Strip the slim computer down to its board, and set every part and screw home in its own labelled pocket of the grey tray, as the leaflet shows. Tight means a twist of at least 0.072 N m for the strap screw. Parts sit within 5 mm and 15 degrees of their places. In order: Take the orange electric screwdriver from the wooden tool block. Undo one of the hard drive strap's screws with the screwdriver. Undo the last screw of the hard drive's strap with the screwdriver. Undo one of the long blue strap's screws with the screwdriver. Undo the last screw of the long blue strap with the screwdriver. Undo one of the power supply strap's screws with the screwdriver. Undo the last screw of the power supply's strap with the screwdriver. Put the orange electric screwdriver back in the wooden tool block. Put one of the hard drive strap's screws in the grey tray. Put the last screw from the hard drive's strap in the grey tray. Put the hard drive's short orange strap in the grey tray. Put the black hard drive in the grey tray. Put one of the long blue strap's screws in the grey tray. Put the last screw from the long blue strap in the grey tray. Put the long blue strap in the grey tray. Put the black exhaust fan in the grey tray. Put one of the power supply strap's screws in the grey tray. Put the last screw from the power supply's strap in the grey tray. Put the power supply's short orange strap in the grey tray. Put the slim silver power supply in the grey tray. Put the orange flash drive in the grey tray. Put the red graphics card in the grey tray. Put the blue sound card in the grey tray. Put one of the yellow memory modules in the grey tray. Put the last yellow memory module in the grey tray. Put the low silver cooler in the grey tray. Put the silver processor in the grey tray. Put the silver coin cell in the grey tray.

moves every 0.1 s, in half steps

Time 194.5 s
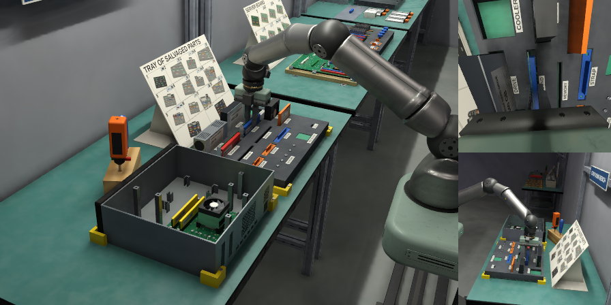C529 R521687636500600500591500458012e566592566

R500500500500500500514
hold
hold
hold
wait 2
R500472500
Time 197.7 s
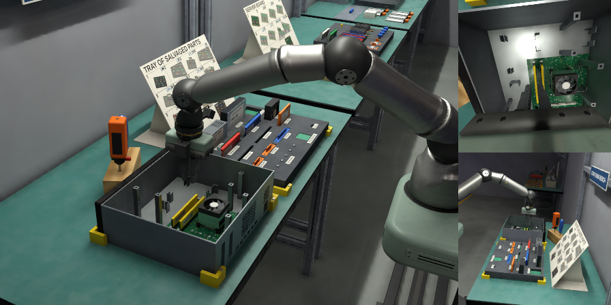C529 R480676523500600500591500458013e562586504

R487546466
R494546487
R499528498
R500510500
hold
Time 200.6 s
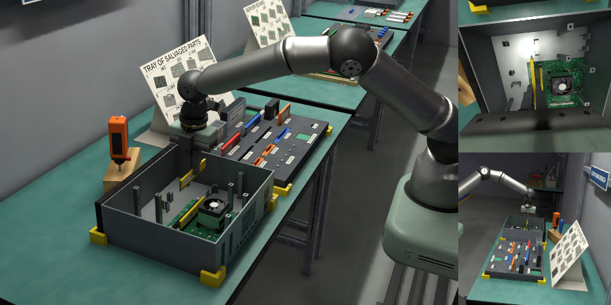C529 R484669530500600500591500458005e566580507

R546466585e523464527
R548478590
R548488590
R549494592
R549500592
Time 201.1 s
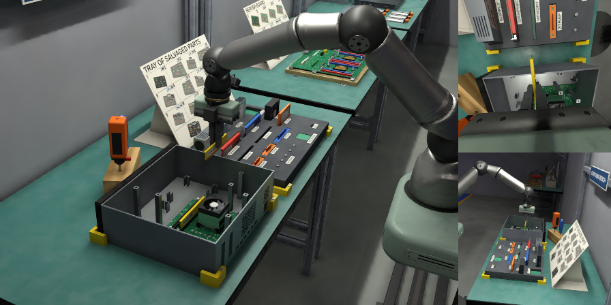C529 R497663555500600500591500458005e572571517

R549504592
R549510592
R548516590
R546526587
R543536579
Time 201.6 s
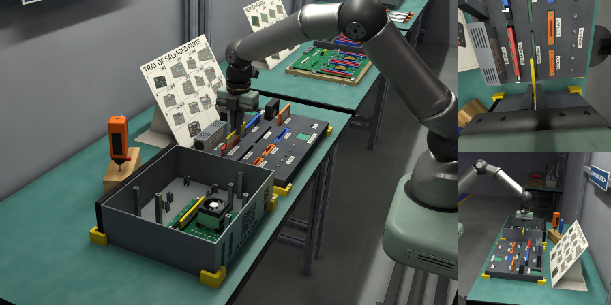C529 R510667580500600500591500458005e574569529

R534548564
R524556544
R513558525
R507554510
R501534502
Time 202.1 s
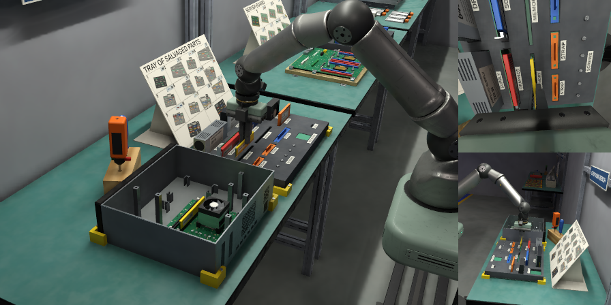C529 R516682590500600500591500458005e569574536

hold
hold
R500498500
R500500500
R500506500
R500512500
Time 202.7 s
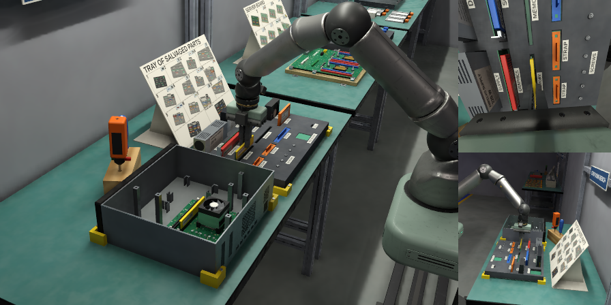C529 R516684590500600500591500458005e568575536

R501516502
R500518500
R500522500
R500526500e488514498
R500516500
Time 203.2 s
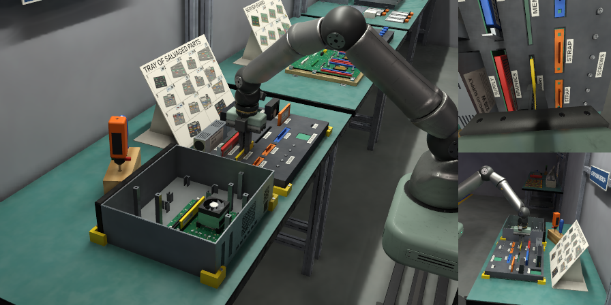C529 R516689591500600500591500458005e566578537

hold
R500500500
hold
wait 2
R500500500500500500513
hold
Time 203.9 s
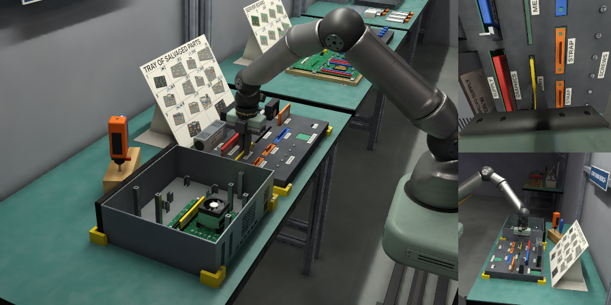C529 R516690591500600500591500458013e566578537

hold
hold
hold
hold
R500472500
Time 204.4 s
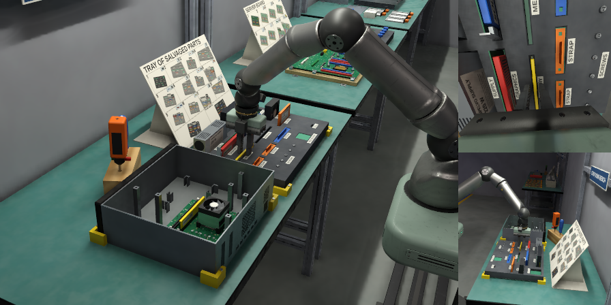C529 R516690591500600500591500458018e566578537

R498446496
R492438482
R484446463
R474452439
R463460420
